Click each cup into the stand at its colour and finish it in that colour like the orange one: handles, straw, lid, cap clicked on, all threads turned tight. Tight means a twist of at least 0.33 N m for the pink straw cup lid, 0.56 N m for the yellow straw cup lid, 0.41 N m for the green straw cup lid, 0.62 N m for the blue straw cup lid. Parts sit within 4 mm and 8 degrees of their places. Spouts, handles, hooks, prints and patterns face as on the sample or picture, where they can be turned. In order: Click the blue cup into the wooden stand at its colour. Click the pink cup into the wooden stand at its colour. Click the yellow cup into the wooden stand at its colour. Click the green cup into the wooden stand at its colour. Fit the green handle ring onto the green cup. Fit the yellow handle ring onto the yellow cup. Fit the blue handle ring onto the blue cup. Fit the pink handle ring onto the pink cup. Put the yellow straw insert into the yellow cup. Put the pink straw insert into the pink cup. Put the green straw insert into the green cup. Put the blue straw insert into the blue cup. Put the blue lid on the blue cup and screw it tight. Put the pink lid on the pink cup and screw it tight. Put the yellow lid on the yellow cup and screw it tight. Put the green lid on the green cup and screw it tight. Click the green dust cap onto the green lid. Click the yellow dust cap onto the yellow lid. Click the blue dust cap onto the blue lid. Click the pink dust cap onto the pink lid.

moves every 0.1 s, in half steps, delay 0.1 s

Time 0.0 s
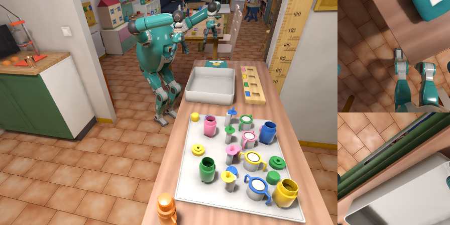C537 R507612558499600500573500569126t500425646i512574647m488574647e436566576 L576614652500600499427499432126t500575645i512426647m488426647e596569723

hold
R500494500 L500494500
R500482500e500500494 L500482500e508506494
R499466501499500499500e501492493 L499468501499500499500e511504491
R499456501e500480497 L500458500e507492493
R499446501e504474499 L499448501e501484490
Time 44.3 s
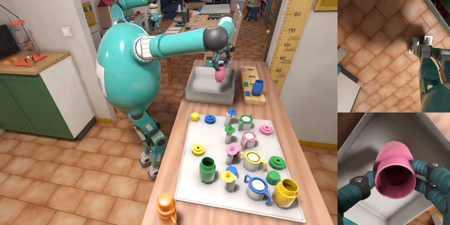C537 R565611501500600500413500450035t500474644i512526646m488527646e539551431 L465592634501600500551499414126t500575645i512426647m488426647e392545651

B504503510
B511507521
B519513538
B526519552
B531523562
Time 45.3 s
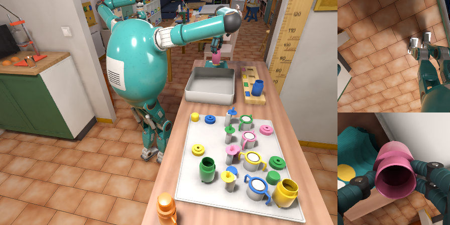C537 R572611577499600500436500423035t500474644i512526646m488527646e573551507 L432591667501600500577499437126t500575645i512426647m488426647e356545657

B520514540
B512508524
B504503509
hold
hold
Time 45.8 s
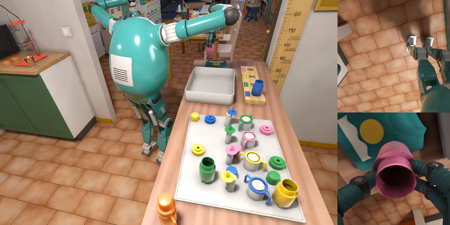C537 R569611600499600500445500417035t500474644i512526646m488527646e577551525 L420592674501600500584499445126t500575645i512426647m488426647e348545657

hold
hold
hold
hold
R502500498
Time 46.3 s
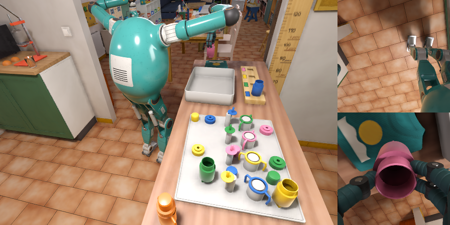C537 R569611599499600500445500417035t500474644i512526646m488527646e577551524 L420591674501600500584499445126t500575645i512426647m488426647e348545657

R517502494500502500500
R536504486500504500500
R565508476500510500500
R593512467500516500500
R609514461500520500500
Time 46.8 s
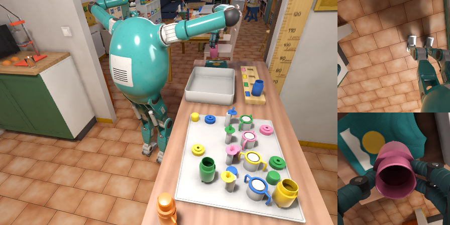C537 R577612596499600500441500419035t500474644i512526646m488527646e576551521 L420591674501600500584499445126t500575645i512426647m488426647e348545657

R618514458500522498500
R620514456500526498500
R618516458500526498500
R618518458500526498500
R616520458500524498500
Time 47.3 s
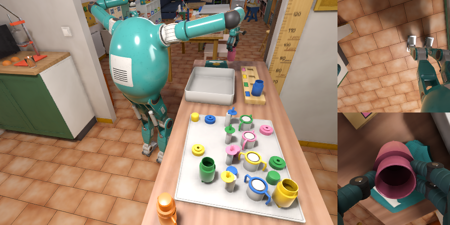C537 R609616585499600501425500434035t500474644i512526646m488527646e576553517 L420591674501600501584499445126t500575645i512426647m488426647e348545657

R609524461500522498500e508514533
R597526467500518498500e511520544
R575530477500514498500
R555536482500510498500
R533530492500506498500
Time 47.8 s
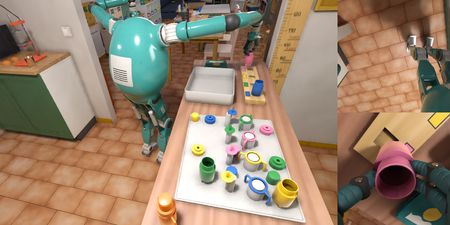C537 R638624574500600501413500450035t500474644i512526646m488527646e579561529 L420591674501600501584499445126t500575645i512426647m488426647e348545657

R515522496500504498500
R504512498
hold
hold
R500500502
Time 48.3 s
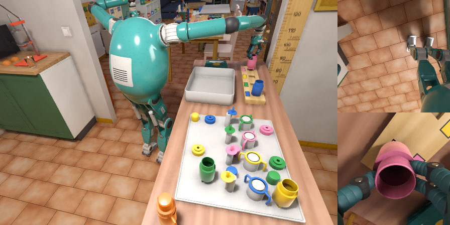C537 R641628573501600501412501452035t500474644i512526646m488527646e579563530 L420591674501600501584499445126t500575645i512426647m488426647e348545657

R502504502498500504500
R502508504497500506500
R502510504
R500510502
R500510500
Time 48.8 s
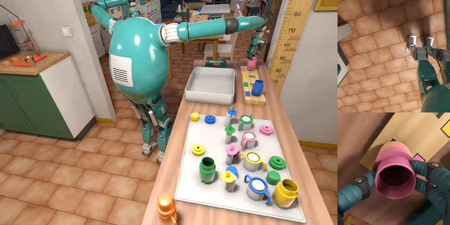C537 R641630574498600500412499452035t500474644i512526646m488527646e579564533 L420591674501600500584499445126t500575645i512426647m488426647e348545657

R500510500t500535483
R500510500
R500510500
R500510500
R500510500
